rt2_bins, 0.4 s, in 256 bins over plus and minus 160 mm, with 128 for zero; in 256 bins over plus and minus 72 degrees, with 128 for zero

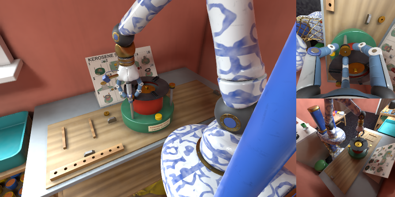R 422 159 987, 1 0 -100, 93 -36 1, 41, tips 0 -28 146, 24 14 146, -25 14 147. Base. Camera -107 336 1366, 73 -36 -58, -46 -89 -3

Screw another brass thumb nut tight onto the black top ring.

0 128 128 128 128 128 212 181 128 128 128 128 128 128 128 128 128 128 128 128
